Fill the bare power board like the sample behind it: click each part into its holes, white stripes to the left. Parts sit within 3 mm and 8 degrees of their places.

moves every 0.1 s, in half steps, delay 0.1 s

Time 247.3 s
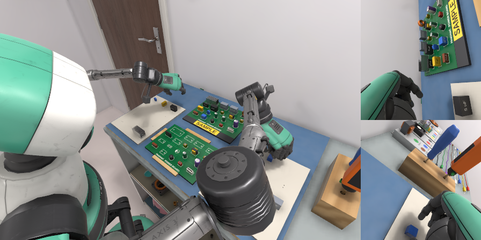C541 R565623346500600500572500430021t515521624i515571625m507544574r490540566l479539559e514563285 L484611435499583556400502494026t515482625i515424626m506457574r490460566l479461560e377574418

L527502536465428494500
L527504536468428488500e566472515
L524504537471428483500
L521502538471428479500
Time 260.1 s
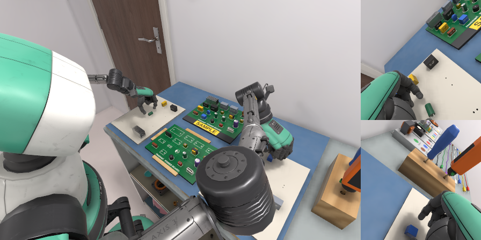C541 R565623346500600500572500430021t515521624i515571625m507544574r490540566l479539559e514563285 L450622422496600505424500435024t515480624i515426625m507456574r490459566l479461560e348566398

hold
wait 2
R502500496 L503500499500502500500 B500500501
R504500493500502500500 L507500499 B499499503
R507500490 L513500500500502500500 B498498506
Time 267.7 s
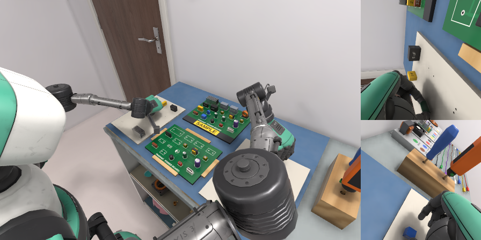C541 R565623345500600500572500430021t515521624i515571625m507544574r490540566l479539559e520562283 L450628421451571550429501430004t514467624i516440625m507455567r490460559l478460554e373585398

Lt501498500i500503499m499501500r500499501l501500500
Lt501498500m499501502r500500502l501501502
Lt501499500i500501500r500500502
Lm500501503r500500502l501500502
L497498501i500501500r500500502l501500502
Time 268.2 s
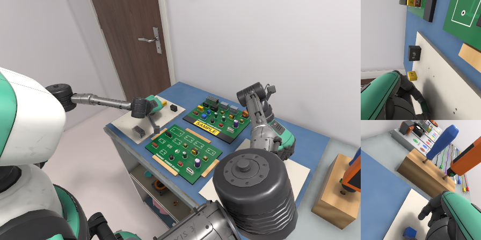C541 R565623345500600500572500430021t515521624i515571625m507544574r490540566l479539559e520562283 L450628421451571550429501430005t514468624i516439625m507456569r490459560l478460555e373585398

L498490499m500500502r500501502
L500482500i500502499
L500476500r500500502l500500501
Lt500499500m499500501
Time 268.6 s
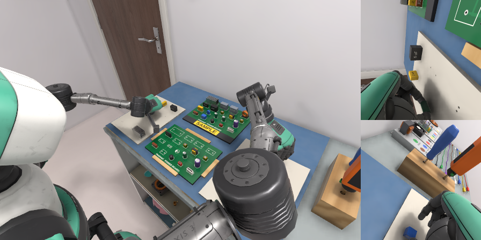C541 R565623345500600500572500430021t515521624i515571625m507544574r490540566l479539559e520562283 L450626421451571550429500430005t515468624i516439625m507456571r490460563l479460557e373584398

L500492500r500500501
hold
hold
Ll500500501
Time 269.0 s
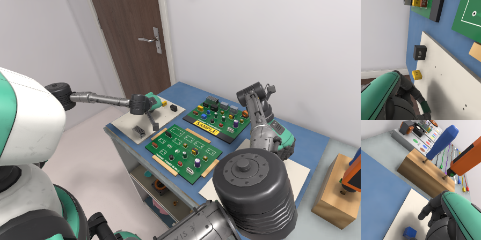C541 R565623345500600500572500430021t515521624i515571625m507544574r490540566l479539559e520562283 L450624421451571550429500430008t515470625i515438625m506456572r490459564l479460557e373584398

L500498500
L494492508497494496500m500500501
L489488517493488492500
L485486526485472481500
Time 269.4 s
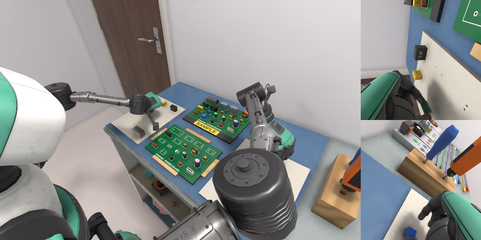C541 R565623345500600500572500430021t515521624i515571625m507544574r490540566l479539559e520562283 L449623422451573548431501428009t515471625i515437626m506456572r490460564l478460558e372584398

L483488529478460469500
L482490531475450461500
L480494530477446457500t500495499
L479496528481446453500m500500499e470500496
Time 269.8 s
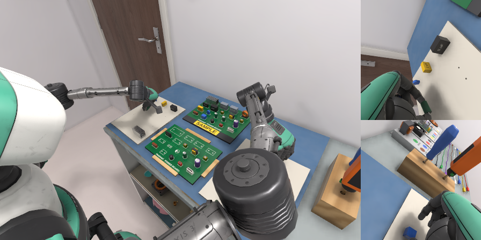C541 R565623345500600500572500430021t515521624i515571625m507544574r490540566l479539559e520562283 L446622427459589522455501411009t515471625i515437626m506456573r490460564l478460558e369584397

L479498525487446451500
L479498525491446451500
L478502522496446451500l501500499
L478504522503444450500
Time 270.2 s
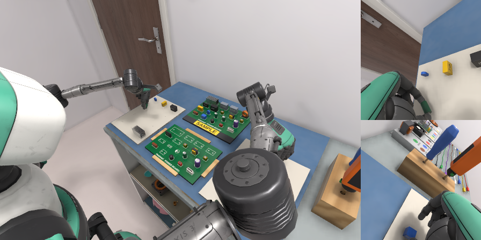C541 R565623345500600500572500430021t515521624i515571625m507544574r490540566l479539559e520562283 L443622432488599503492502400009t515471625i515437626m506456572r490460564l478460558e361585396

L477504520506444452500
L478506518511446452500
L479508516515446452500
L479512519518448455500
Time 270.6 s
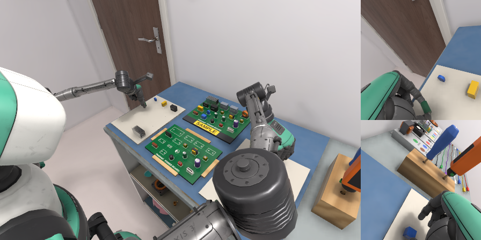C541 R565623345500600500572500430021t515521624i515571625m507544574r490540566l479539559e520562283 L440623436521597511532504405009t515471625i515437626m506456572r490460564l479460557e352587393

L479514519520452461500e479504492
L482516518516466472500
L486514515510480485500
L493510510505490494500
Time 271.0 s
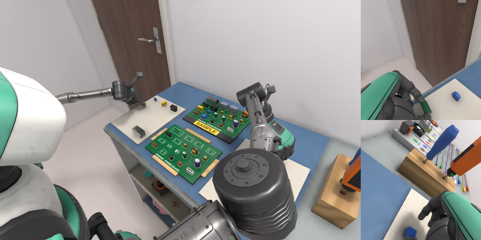C541 R565623345500600500572500430021t515521624i515571625m507544574r490540566l479539559e520562283 L436626441538587531559503419009t514471625i515437626m506456572r490460564l479460557e349588392

hold
L500500500
hold
hold
L496500503
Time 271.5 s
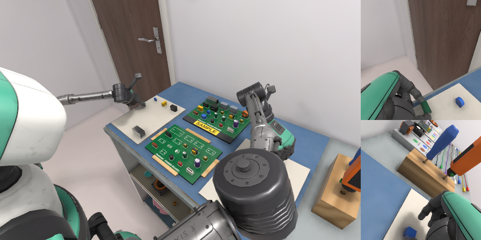C541 R565623345500600500572500430021t515521624i515571625m507544574r490540566l479539559e520562283 L436627442539586534561504421009t514471625i515437626m506456572r490460564l479460557e349588392

L493502505
L493504505
hold
L497504501r500500499
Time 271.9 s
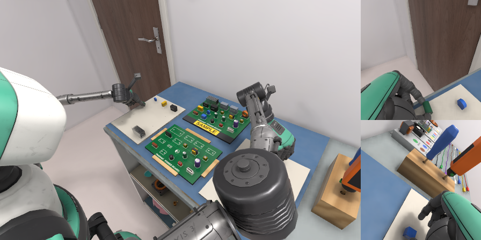C541 R565623345500600500572500430021t515521624i515571625m507544574r490540566l479539559e520562283 L435627443539586534561504421005t515468625i516440625m506456572r490460564l479460557e348588392

Lt501500500i499498501m500500502r500500502l500501502
Lt500501500
hold
hold
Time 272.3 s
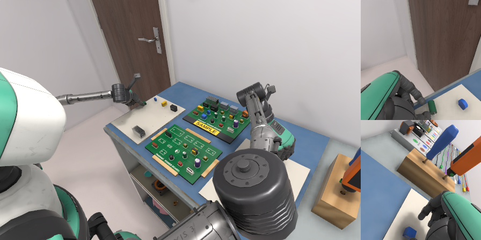C541 R565623345500600500572500430021t515521624i515571625m507544574r490540566l479539559e520562283 L435627443539586534561504421006t515468624i515438626m507456574r490460566l479461559e348588391

hold
L500500500t500503500i500497499
Lt500509500i500491499
Lt500511500i500489500
L500498500
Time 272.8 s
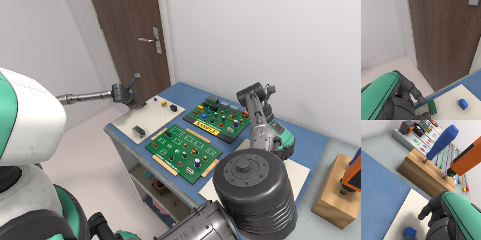C541 R565623345500600500572500430021t515521624i515571625m507544574r490540566l479539559e520562283 L434627443539586534561504421012t515472624i516434625m507456574r490460566l479461559e348588391

Lm500501500
hold
L500500500
L500498500
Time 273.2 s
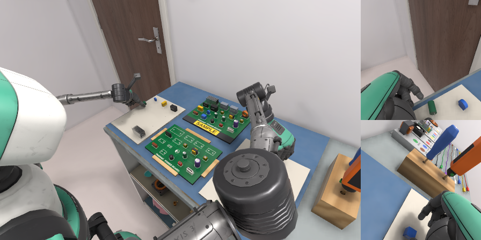C541 R565623345500600500572500430021t515521624i515571625m507544574r490540566l479539559e520562283 L435627443539586534561504421022t515479624i516427626m507457574r490460566l479461559e348588391

L500492500
L500484500
L500476500
L498472499
hold
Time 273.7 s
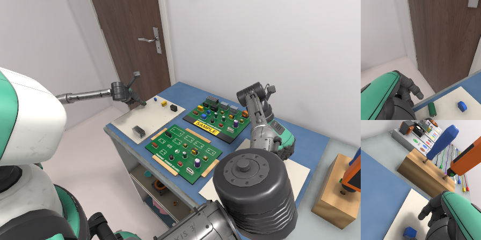C541 R565623345500600500572500430021t515521624i515571625m507544574r490540566l479539559e520562283 L434624443538586534561504421022t515479624i516427626m507457574r490460566l479461559e348587392

L501492498
hold
hold
hold
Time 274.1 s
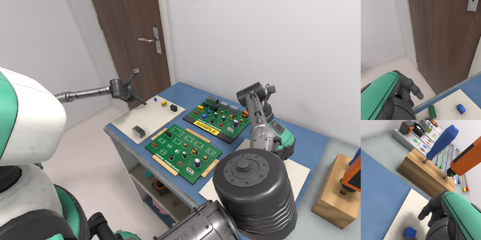C541 R565623345500600500572500430021t515521624i515571625m507544574r490540566l479539559e520562283 L435622443539586534561504421022t515479624i516427626m507457574r490460566l479461559e348587392

R502498496 L501500498 B500501500
R505498494 L505500494 B500504500
R510498489 L509500491 B500506500
R511500487 L513500488 B500509500
R515500483 L516500486 B500511501
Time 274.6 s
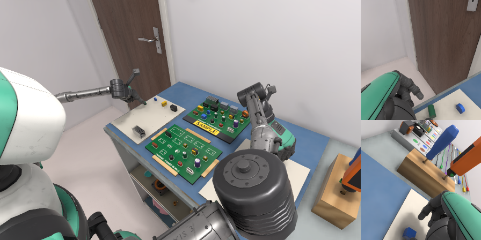C541 R566623344500600500572500430021t515521624i515571625m507544574r490540566l479539559e519562283 L435622443538586534561504421022t515479624i516427626m507457574r490460566l479461559e348588394

R519500480 L520498483 B500513501
R520498479 L521500481 B501514501
R522498478 L522500478 B501515500
R523498476 L525500477 B500516500
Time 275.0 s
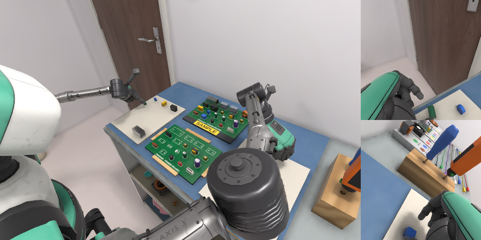C541 R565623344500600500572500431021t515521624i515571625m507544574r490540566l479539559e517562284 L435622443539586534562504421022t515479624i516427626m507457574r490460566l479461559e348589399

R523500476 L525500477500502500500 B500516501
R521498475500502500500 L523498476e521500506 B500516501
R522498478 L522498478 B500515501
R522500478 L523498480 B500514500
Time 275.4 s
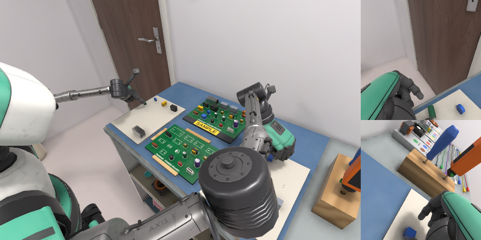C541 R565622344500600500572500430021t515521624i515571625m507544574r490540566l479539559e514562285 L435622443539586534561503421022t515479624i516427626m507457574r490460566l479461559e347590405

R519500480 L518500482 B501512501
R515498483e503494490 L517500484 B501511501
R513498487e500492491 L513500488 B500509501
R509498491 L509498491 B500506500
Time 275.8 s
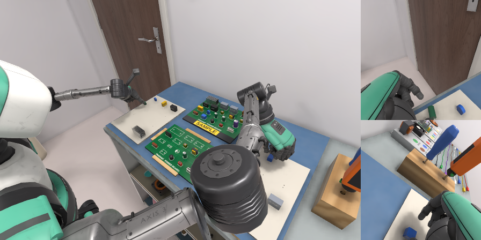C541 R566623345500600500572500430021t515521624i515571625m507544574r490540566l479539559e511561286 L435622443539586534561503421022t515479624i516427626m507457574r490460566l479461559e348591408

R504498493 L504496493 B500503500
hold
L503500499
hold
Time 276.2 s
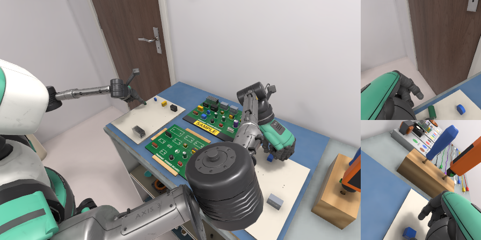C541 R565623344500600500572500430021t515521624i515571625m507544574r490540566l479539559e511561286 L435622443539586534561503421022t515479624i516427626m507457574r490460566l479461559e348591409

hold
L499496502496516498500t500498500i499503500
L498494504496534496500i500502500
L496492507496552496500t500494499i500506499m500500499r500500499l500500499
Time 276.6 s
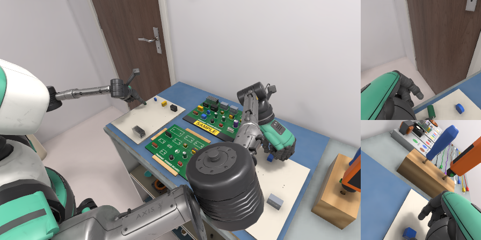C541 R566623344500600500572500430021t515521624i515571625m507544574r490540566l479539559e511561286 L435622443542586530555502417021t515479624i515428626m507457574r490460566l479461559e343590408

L496492509498564499500t500498500i500503500m500500501r499500500l500500501
L497490510498572499500i500503500
L498492508498574499500t500496500i500506499m500500499r500500499l500499499
L499490511501574498500t500501500i500501499m500499500r501500500l501500500
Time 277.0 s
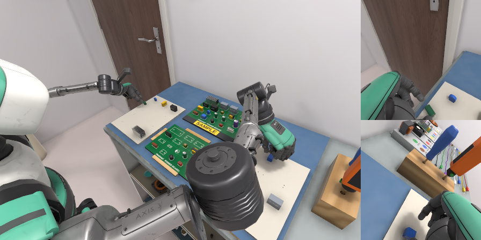C541 R565622344500600500572500430021t515521624i515571625m507544574r490540566l479539559e511561286 L435621444550586507513500401016t515476624i515432626m507457574r490460566l479461560e328584403

L501492512502574496500t500496499i500504499m500500499r500500499l500500499
L500494513499572493500t500500501i500497501m500500501r500500501l500500501
L500496513496570489500
L501496516494564486500t500501501
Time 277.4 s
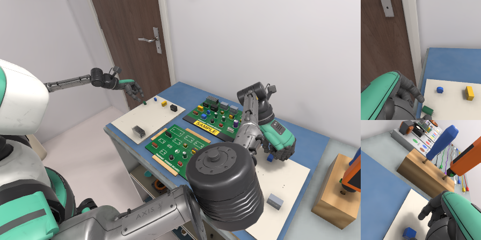C541 R565622344500600500572500430021t515521624i515571625m507544574r490540566l479539559e511561286 L435620445548585480462500408013t515473624i515434625m507457574r490460566l478461559e323582401

L501498516491558482500
L502504514483552476500
L502508514474548471500e546532519
L504510513468542470500
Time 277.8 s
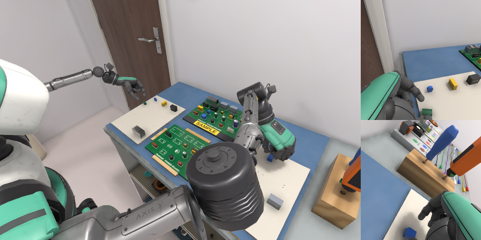C541 R565622344500600500572500430021t515521624i515571625m507544574r490540566l479539559e511561286 L435620447546575453428500430014t515474625i516432626m507457574r490460566l478461560e329587404

L505510512467538472500
L503514508464528473500
L502514510465516476500
L501514507469510482500
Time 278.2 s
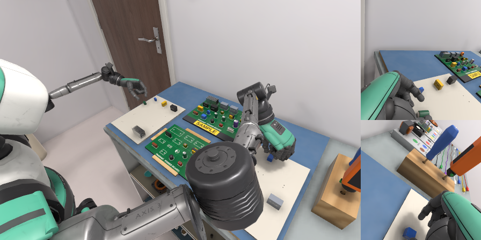C541 R565623344500600500572500430021t515521624i515571625m507544574r490540566l479539559e511561287 L436622448544551426414501449014t515474625i516432626m507457574r490460566l478461560e344596407

L500510504478506487500
L501504503487504494500
hold
L501498498500500500500
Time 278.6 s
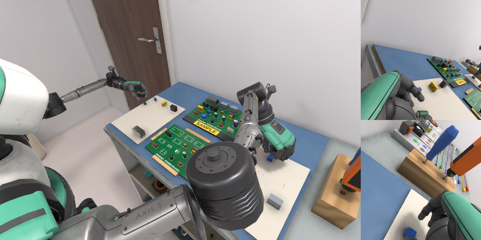C541 R565622344500600500572500430021t515521624i515571625m507544574r490540566l479539559e511561287 L436623449544536418412501453014t515474625i516432626m507457574r490460566l478461560e350598407

hold
hold
L502508496t500498500i500501500
L505516494499502502500i500502500
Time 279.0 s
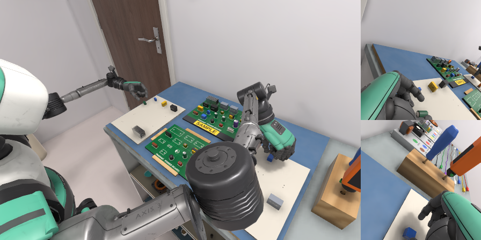C541 R565622344500600500572500430021t515521624i515571625m507544574r490540566l479539559e511561287 L436623449544536418412501453014t515474625i516432626m507457574r490460566l478461560e350599407

L506522492
L505522494
L502520496
L502514496
